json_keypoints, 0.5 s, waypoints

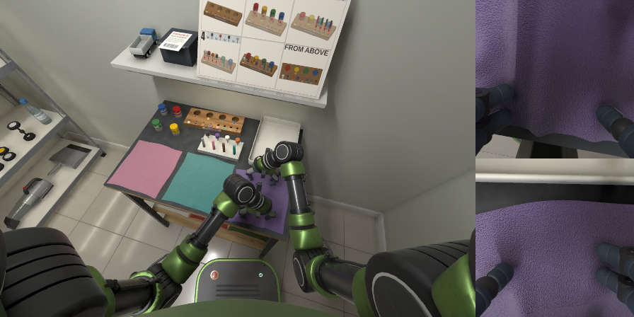R 483 -103 22, 0 -1 -100, -18 -98 1, 70, tips 0 -44 145, 12 43 146, -12 43 146. L 329 -70 23, 0 2 -100, -17 -98 -1, 71, tips 0 45 146, 12 -43 146, -12 -43 147. Base. Head 0 57. Camera 102 0 787, 54 0 -84, 0 -100 0
{"right": {"points": [483.2, -101.5, 142.2, 491.0, -59.0, 21.6, 475.3, -147.4, 22.9], "thumb": [0.0, -44.2, 145.4], "index": [11.5, 42.8, 146.3], "middle": [-11.5, 42.6, 146.3]}, "left": {"points": [329.3, -71.9, 142.5, 321.2, -114.8, 21.8, 337.0, -25.5, 23.2], "thumb": [0.0, 44.6, 145.5], "index": [11.5, -43.2, 146.4], "middle": [-11.5, -43.3, 146.6]}, "base": [0.0, 0.0, 0.000], "head": [-0.001, 1.000]}

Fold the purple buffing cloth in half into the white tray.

{"right": {"points": [482.8, -101.4, 133.9, 490.2, -58.6, 13.5, 475.4, -146.8, 14.4], "thumb": [0.0, -44.7, 145.4], "index": [11.5, 43.2, 146.3], "middle": [-11.5, 42.1, 146.4]}, "left": {"points": [329.0, -73.4, 134.7, 321.2, -116.0, 14.0, 336.4, -26.8, 15.4], "thumb": [0.0, 44.3, 145.5], "index": [11.5, -42.8, 146.4]}, "base": [0.1, -0.2, 0.000]}
